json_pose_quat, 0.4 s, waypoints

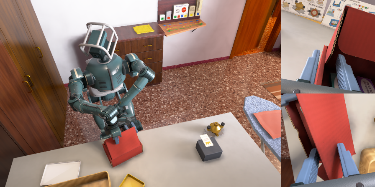R 611 -134 946, 2 0 -100, 100 3 2, 33. L 568 -14 887, 99 11 -11, 11 -99 5, 30. Base. Camera 1257 -236 1836, -69 29 -66, 42 91 -5
{"right": {"position": [0.611, -0.134, 0.946], "rotation": [0.008, 0.698, 0.716, 0.008], "gripper": 0.033}, "left": {"position": [0.568, -0.014, 0.887], "rotation": [0.020, -0.743, -0.058, -0.666], "gripper": 0.030}, "base": [0.000, 0.000, 0.000]}

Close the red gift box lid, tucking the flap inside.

{"right": {"position": [0.613, -0.134, 0.941], "rotation": [0.008, 0.700, 0.714, 0.009]}, "left": {"position": [0.531, -0.016, 0.892], "rotation": [0.021, -0.743, -0.057, -0.667], "gripper": 0.034}}
